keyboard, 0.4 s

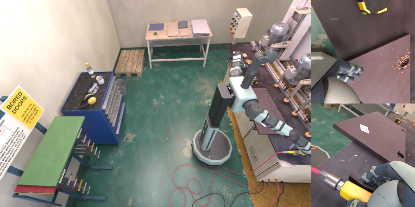R 1090 1405 546, -35 94 1, 4 0 100, 34, tips 13 24 104, 17 64 105, 2 77 105, -10 76 102. L 1060 1328 1374, 50 5 -87, 3 -100 -4, 81, tips 13 11 103, 18 -89 104, 3 -90 106, -10 -90 102. Base. Camera 1452, -6 77 64, 100 8 0

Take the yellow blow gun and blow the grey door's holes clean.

R> d1 f4 l2 x15
